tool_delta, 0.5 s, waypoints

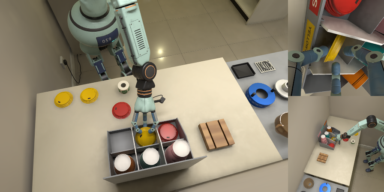R 9 749 252, 2 72 -69, 0 -69 -72, 32, tips 0 -24 146, 20 12 146, -21 12 147. Base. Camera 823, 0 88 48, 100 0 0

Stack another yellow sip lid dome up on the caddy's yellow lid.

R349442433532508493549t500476500i522512500m479513500 B500500500
